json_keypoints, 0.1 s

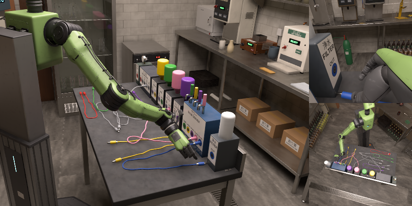R 244 -721 62, 34 -52 -78, -77 -63 9, 17, tips 15 24 124, 15 69 125, 6 44 75, -10 40 66. Base. Camera -830 -1141 845, 78 46 -42, 53 -85 4
{"arm": {"points": [204.1, -657.7, 156.2, 258.8, -708.8, 60.6, 230.2, -732.4, 64.1], "thumb": [15.1, 24.1, 124.0], "index": [14.9, 69.1, 125.2], "middle": [6.3, 43.5, 74.5], "ring": [-9.8, 40.4, 65.8]}, "base": [0.0, 0.0, 0.000]}

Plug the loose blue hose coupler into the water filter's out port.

{"arm": {"points": [215.8, -680.0, 154.6, 273.3, -727.9, 59.0, 245.6, -752.2, 61.6], "thumb": [15.2, 23.9, 124.0], "index": [14.6, 68.9, 125.2], "middle": [6.1, 43.7, 74.1], "ring": [-10.3, 40.1, 65.9]}, "base": [-0.1, 0.0, 0.000]}
